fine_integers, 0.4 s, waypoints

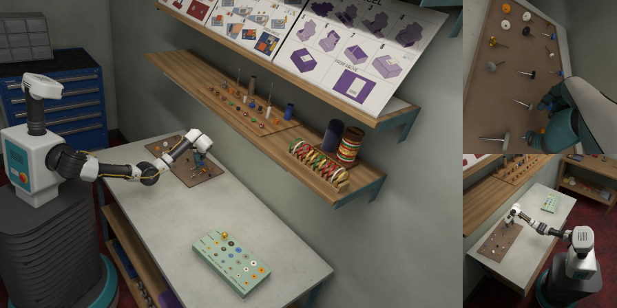R 643 -394 60, -1 -7 -100, 70 71 -6, 22, tips 15 21 124, 15 73 125, 6 43 74, -10 40 66, -22 39 59. Base. Camera -623 -1192 1189, 74 35 -57, 50 -85 13
64300,-39398,6016,11865,28926,-1099,2212,1531,2094,12443,1508,7271,12522,644,4341,7382,-997,4026,6600,-2160,3919,5939,0,0,0

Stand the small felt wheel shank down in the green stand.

66516,-36963,5738,10342,29711,4,2208,1548,2101,12445,1497,7325,12518,641,4351,7403,-959,4020,6606,-2119,3920,5857,13,9,5
